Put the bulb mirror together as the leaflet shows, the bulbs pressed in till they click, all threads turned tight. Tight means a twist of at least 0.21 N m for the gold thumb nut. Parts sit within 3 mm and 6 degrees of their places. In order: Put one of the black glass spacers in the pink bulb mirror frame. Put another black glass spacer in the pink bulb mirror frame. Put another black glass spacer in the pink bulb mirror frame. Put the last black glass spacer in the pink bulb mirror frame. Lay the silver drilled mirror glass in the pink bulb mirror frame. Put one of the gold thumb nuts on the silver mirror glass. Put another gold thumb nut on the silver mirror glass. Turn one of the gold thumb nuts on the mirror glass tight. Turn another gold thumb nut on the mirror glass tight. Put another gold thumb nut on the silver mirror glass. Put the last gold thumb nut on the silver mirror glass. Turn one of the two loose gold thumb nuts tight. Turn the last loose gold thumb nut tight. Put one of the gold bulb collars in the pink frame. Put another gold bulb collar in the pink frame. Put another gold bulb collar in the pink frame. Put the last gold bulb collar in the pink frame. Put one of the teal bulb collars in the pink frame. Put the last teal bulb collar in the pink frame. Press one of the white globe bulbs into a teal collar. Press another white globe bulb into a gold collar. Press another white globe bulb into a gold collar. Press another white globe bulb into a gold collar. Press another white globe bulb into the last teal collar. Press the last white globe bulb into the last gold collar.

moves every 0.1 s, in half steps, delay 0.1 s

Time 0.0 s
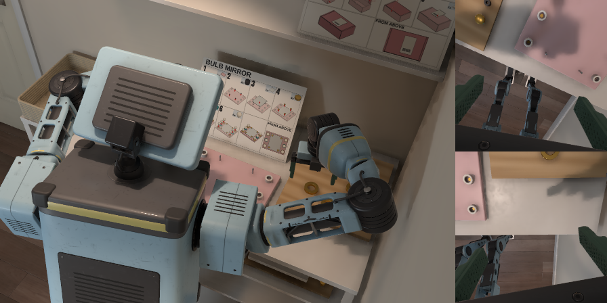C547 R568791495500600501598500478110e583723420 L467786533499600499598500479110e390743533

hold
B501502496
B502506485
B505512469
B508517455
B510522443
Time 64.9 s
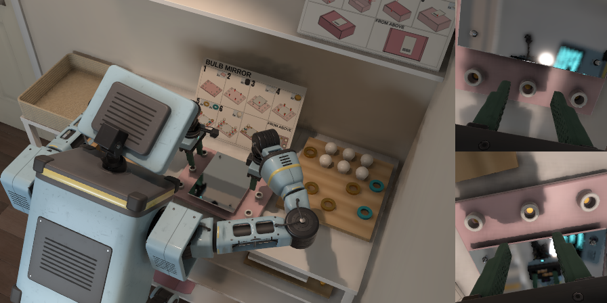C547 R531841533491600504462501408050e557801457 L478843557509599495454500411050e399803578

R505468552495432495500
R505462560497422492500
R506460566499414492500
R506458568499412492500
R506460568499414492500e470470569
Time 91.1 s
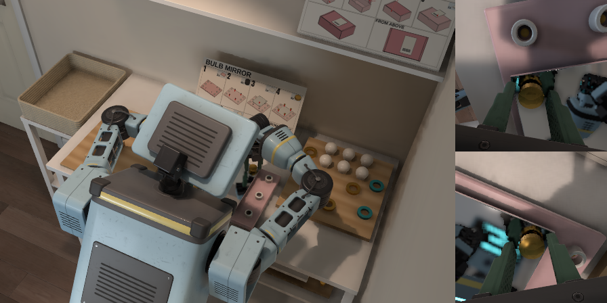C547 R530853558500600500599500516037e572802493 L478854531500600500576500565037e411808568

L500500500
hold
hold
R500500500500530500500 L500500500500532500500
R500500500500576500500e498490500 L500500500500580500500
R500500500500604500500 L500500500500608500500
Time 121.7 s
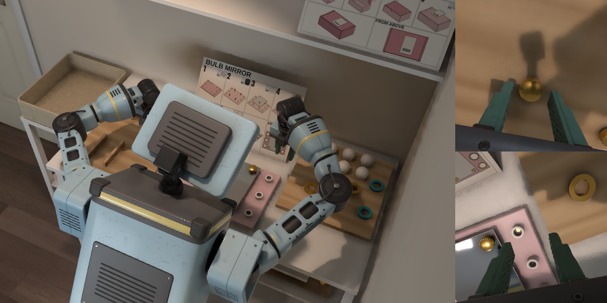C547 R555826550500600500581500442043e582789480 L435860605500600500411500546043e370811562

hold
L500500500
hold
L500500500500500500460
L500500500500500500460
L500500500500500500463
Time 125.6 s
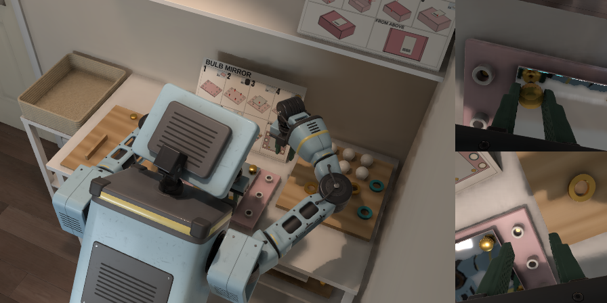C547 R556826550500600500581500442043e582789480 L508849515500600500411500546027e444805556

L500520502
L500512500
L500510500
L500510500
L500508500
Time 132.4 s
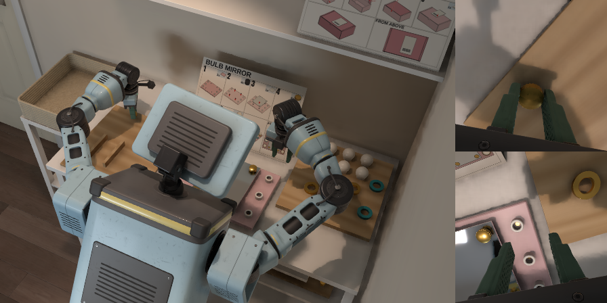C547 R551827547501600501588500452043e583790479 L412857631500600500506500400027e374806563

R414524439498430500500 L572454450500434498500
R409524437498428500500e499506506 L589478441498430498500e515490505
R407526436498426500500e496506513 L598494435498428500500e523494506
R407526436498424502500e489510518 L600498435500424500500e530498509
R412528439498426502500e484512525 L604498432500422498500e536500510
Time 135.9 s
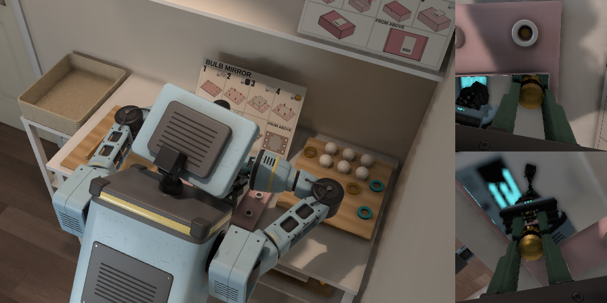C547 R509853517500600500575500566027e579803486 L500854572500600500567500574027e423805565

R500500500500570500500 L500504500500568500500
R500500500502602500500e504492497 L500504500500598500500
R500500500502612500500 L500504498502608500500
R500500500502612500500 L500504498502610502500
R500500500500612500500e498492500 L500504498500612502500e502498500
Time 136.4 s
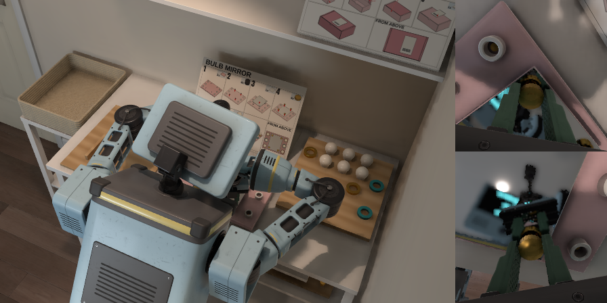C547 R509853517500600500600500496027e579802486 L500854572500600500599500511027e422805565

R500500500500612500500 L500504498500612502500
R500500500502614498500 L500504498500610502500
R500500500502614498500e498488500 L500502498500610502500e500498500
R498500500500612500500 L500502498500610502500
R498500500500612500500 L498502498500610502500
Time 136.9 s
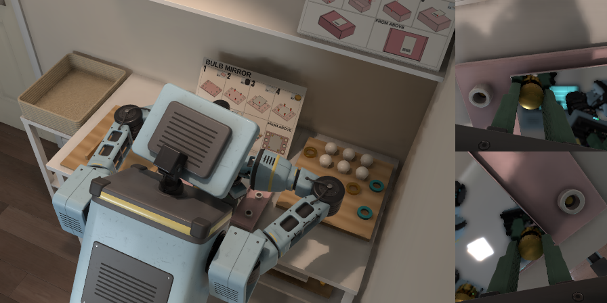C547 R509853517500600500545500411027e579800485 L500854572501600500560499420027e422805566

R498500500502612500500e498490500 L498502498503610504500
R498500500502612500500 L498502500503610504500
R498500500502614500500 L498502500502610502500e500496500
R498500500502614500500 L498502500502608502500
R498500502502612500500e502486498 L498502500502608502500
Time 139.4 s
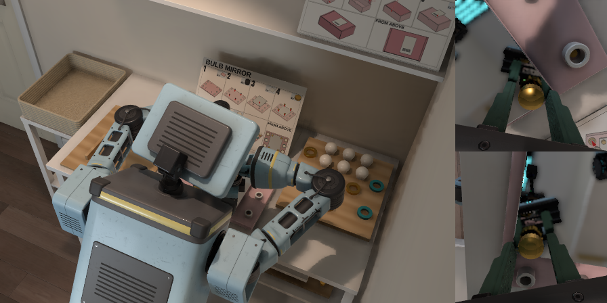C547 R509853517500600500506500600038e579791484 L500855572500600500476500597038e422805565

R500500500500410500500 L500500500500410500500e500494500
R500502500498390500500 L500500500500390500500
R500502500498388500500e500506502 L500498500500386498500
R500500500500388500500 L502500500500386498500
R500498500500388500500 L500500500500386498500e500498500
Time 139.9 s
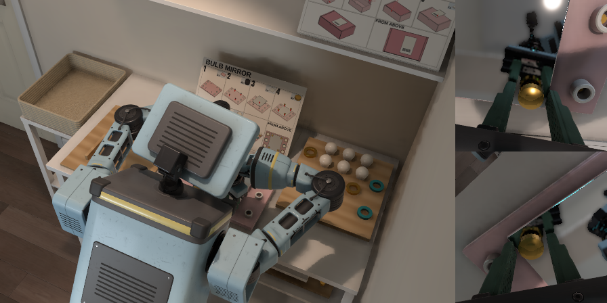C547 R509853517500600499428500569038e579793485 L500854572500600500410500543038e422804566

R500500500498388500500 L500500500498386500500
R500500500498386500500 L500500500498386500500
R498502500500386502500 L500500500500386498500e498498500
R500500500500388502500 L500500500500386498500
R500500500500388500500 L500500500500384500500
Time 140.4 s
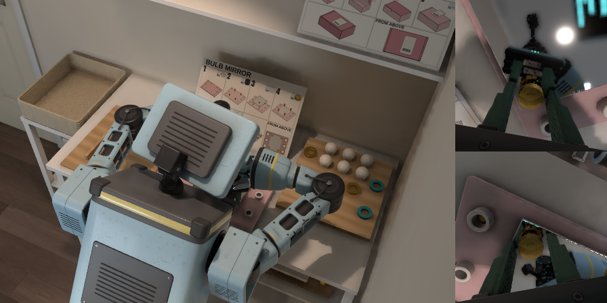C547 R509853517500600500404500471038e579796485 L500854572500600500419501442038e422805565

R500500500498388500500e500504502 L500500500498386500500e502498500
R500500500498388500500 L500500500498386498500
R500500500500386500500 L500500500500386498500
R500500500500386500500 L500500500500386500500e502498500
R500500500498388500500 L500500500500386500500
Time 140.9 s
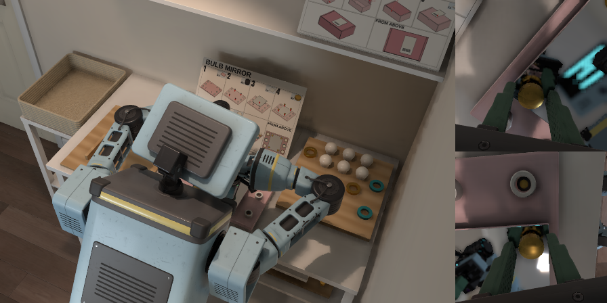C547 R509853517500600500478500402038e579799485 L500854572500600500512500401038e422805566

R500500500498388500500e502504500 L500498500500386498500
R500500500498388500500 L500500500498386498500
R500500500498388500500 L500500500498386498500e500496500
R500500500498388502500 L500500500500386500500
R500500500500388502500e502502498 L500498500500386500500
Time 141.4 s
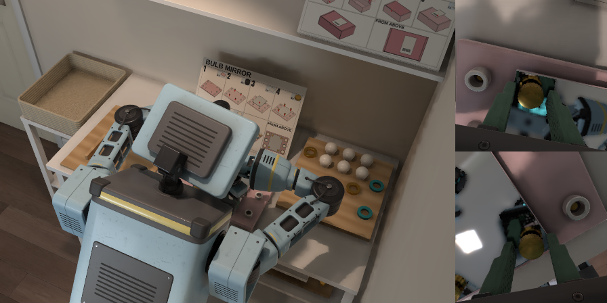C547 R509853517500600499575499434038e579801486 L500854572500600500593500464038e422805565

R500502500500388500500 L500500500500386498500
R500500500500388500500 L500500500500386498500e498498500
R498500500498388500500 L498500500498386498500
R500500500498388500500 L500500500500386498500
R500500500500394500500 L500500500500392500500e502500500
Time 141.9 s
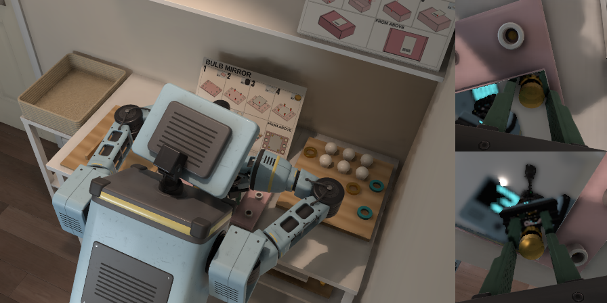C547 R509853517500600499595500532038e579802486 L500854572500600500576500565038e422804565

R500500500500434500500 L500500500500434500500
R500500500500476500500 L500500500500476500500
hold
hold
R500500500500500500462 L500500500500502500462
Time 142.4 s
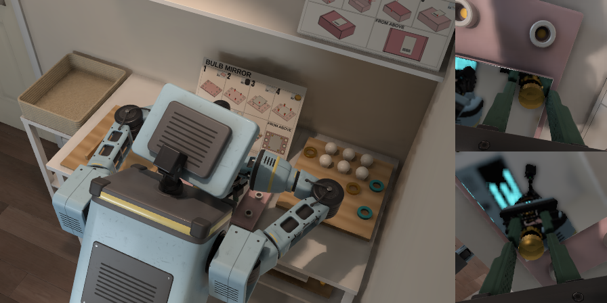C547 R509853517500600500575500567038e579804486 L500854572500600500544500590038e422805565

hold
hold
hold
R500500500500508500500 L500500500500508500500
R500500500500548500500e498490500 L500500500500548500500
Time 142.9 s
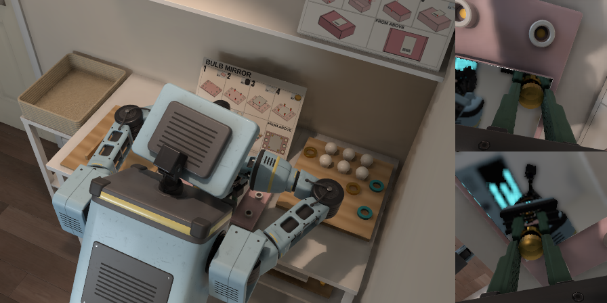C547 R509853517500600500575500566026e579804486 L500854572500600500545500589026e423805565

R500500500500590500500 L500500500500590500500
R500500500502608500500 L500500500500610500500
R500500500502612500500 L500500500500614502500e502496500
R500500500500614500500e498492500 L500500500500614502500
R500500500500614498500 L500500500500614502500
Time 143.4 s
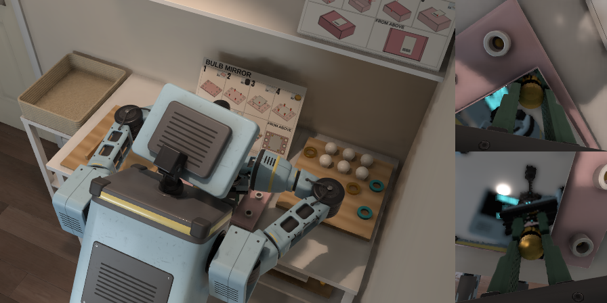C547 R509853517500600500599500486026e579802486 L500854572500600500597500522026e422805565

R500500500502612498500 L500500500500616502500
R500500500502612498500e498488500 L500500500502616502500e500496500
R498500500500612500500 L500500500502614502500
R498500500500612500500 L500500500502614502500
R498500500502614500500e498490500 L500500500500614502500e502496500
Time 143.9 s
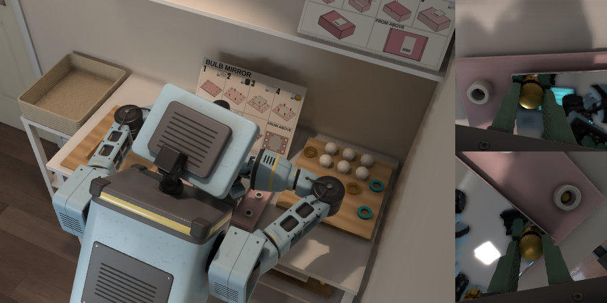C547 R509853517500600500536500407026e579800485 L500854572501600500566499425026e422805566

R498500500502614500500 L500498500502614502500
R498500500502612500500 L500498500502614502500
R498500500502612500500e498492500 L500498500502614502500
R498500502502612500500 L500498500502614502500
R498500502502614500500e498488500 L500498500502616500500e500494500
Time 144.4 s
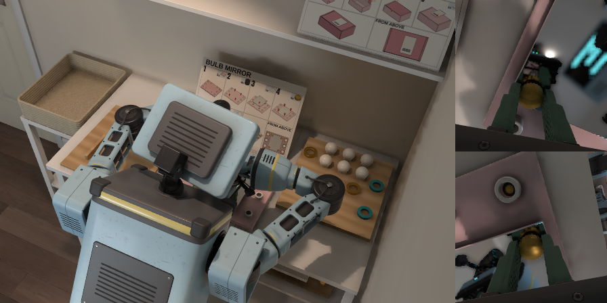C547 R509853517500600499436499423026e579798485 L500854572500600499465499406026e423805565

R498500502502612498500 L500498500502614500500
R498500502502614498500 L500498500502614500500
R500500502504614497500e498488500 L500498500502614500500e498498500
R500500502504614497500 L500498500502616500500
R500500502502612498500e496484501 L500498500502616500500
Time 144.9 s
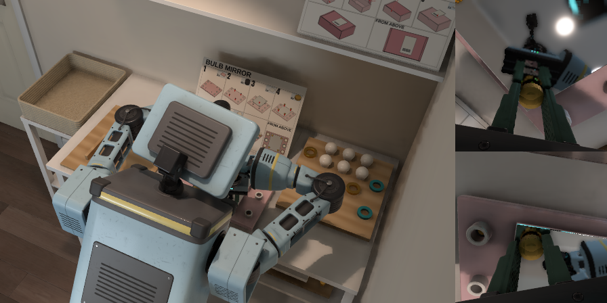C547 R509853516500600499402500519026e579796485 L500854572500600500401500486026e423805565

R500500502502612498500 L500498500500614500500
R500502502502612498500 L500498500500614500500e500496500
R500502502500614498500 L500498500502614500500
R502502502500614498500 L500498500502614502500
R502502502500604498500e498486498 L500498500502608502500e502496500
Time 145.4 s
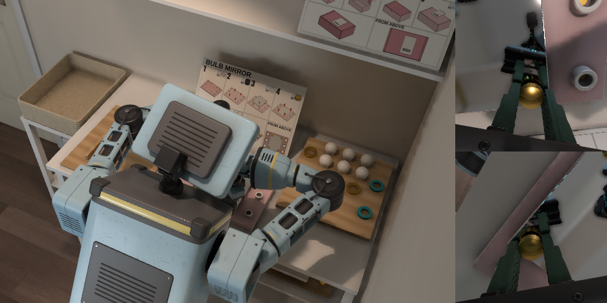C547 R509853517500600500468500595026e579793485 L500854572501600500440500580026e422805565

R502502502500566498500 L500498500500568502500
hold
R502500502500504500500
hold
hold
hold
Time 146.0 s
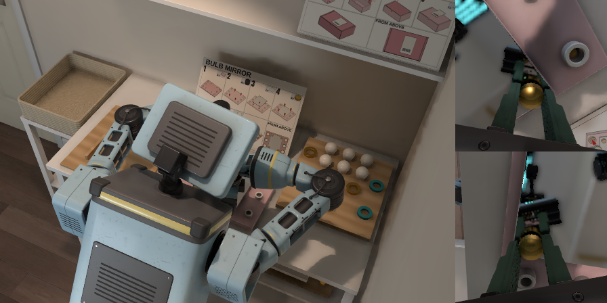C547 R509853517500600500508500600026e578791485 L500854572500600500477500597026e422804565

hold
L500496500
hold
hold
R500500500500500500500
hold
hold
hold
R500500500500500500511 L500496500500500500511
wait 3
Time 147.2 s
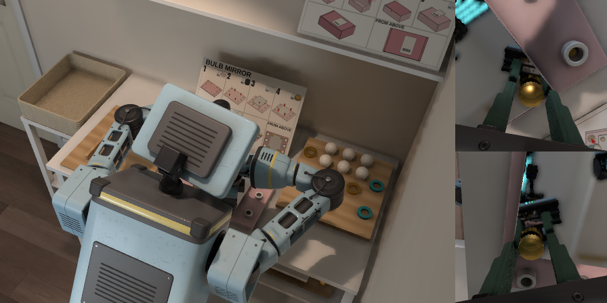C547 R509853517500600500508500600037e578791485 L500854572500600500477500597037e423804565

R500500500500480500500 L500502500500484500500
R502500500500438500500 L500500500500440500500
R502500500500402500500 L500500500500402500500
R502502500500388500500e500508502 L500500500500388500500e502498500
R500502500500388500500 L500502500500386498500
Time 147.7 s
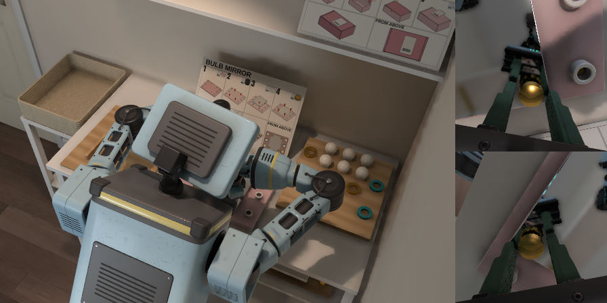C547 R509853517500600500457500590037e579793485 L500854572500600500432500574037e423805565

R500500500500388500500 L500500500500384498500
R500500500498388500500 L500500500500386500500e502496500
R500500500498388500500 L500500500500388500500
R498500500500388500500e498504502 L500500500500386498500
R500500500500388500500 L500500500498386498500
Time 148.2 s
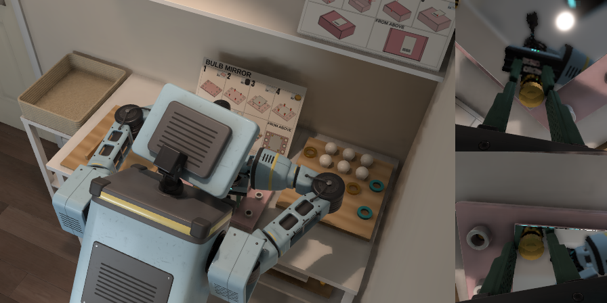C547 R509853517500600499400500508037e579796485 L500854572500600500403500476037e423804565

R500500500498386500500 L500500500498386498500e500498500
R500500500498388500500 L500500498500386500500
R500500500500388502500 L500498500500386500500
R500500500500388502500e502506500 L500500500500388498500e500498500
R500500500498388500500 L500500500498386498500
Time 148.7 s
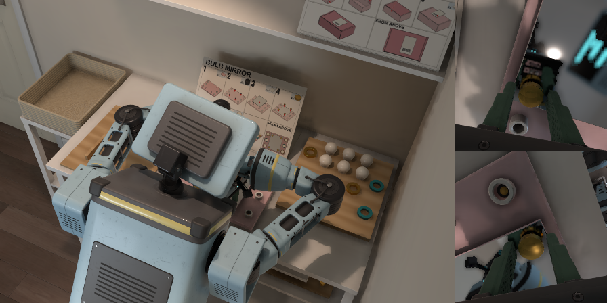C547 R509853517500600500444500417037e579798485 L500854572500600500475500403037e423805565

R500500500498386500500 L498500500498386498500
R500500500498388500500 L500500500500386500500e502496500
R500500500500388500500e500500500 L500500500500386500500
R500500500500388500500 L500498500500388498500
R500500500500386500500 L500500500498386498500
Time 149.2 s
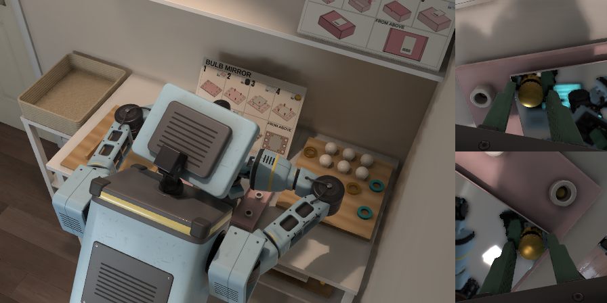C547 R509853517500600500545500411037e579800486 L500853572500600500573500431037e423804565

R500500500498386500500 L500500500498386498500
R500500500498388500500 L500500500500386500500e500498500
R500500500498388500500e502502500 L500500500500386500500
R500500500500386500500 L500500500500386498500
R500500502500388500500 L500500500500386498500
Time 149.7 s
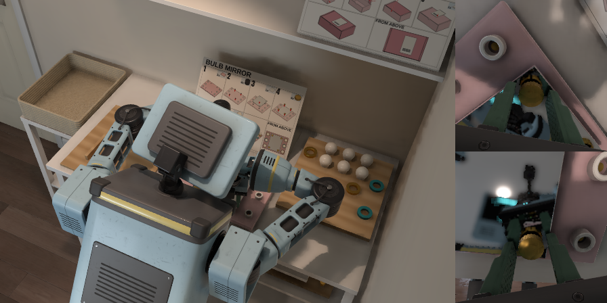C547 R509853517500600500600500497037e579802486 L500853572500600500595500531037e423804565

R500500500498388500500 L500500500498386498500e498498500
R500500500498404500500 L500500500498404500500
R500500500500448500500 L500500500500448500500
hold
hold
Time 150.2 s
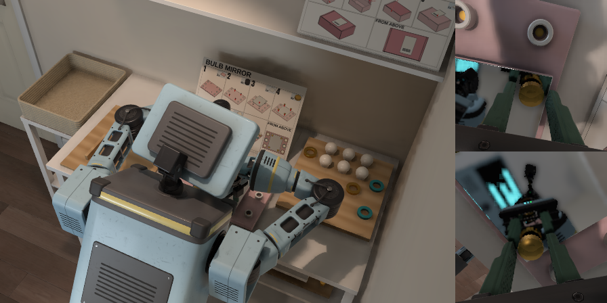C547 R509853517500600500575500566037e579804486 L500854571500600500547500588037e423804565

hold
hold
hold
L498502500
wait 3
R500500500500500500462 L500500500500500500462
hold
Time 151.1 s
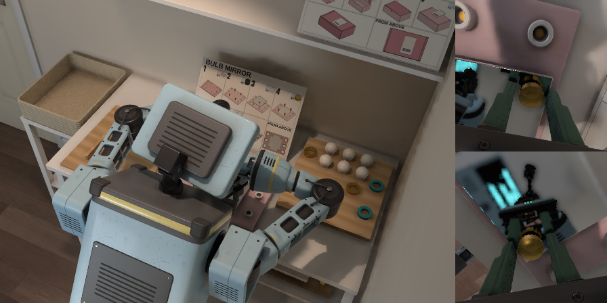C547 R509853517500600500575500566037e579804486 L500854572500600500547500588037e422805565

hold
R500500500
R500500500500518500500 L500500500500518500500
R500500500500560500500e498488500 L500500500500560502500
R500500500500596500500 L500500500500598502500
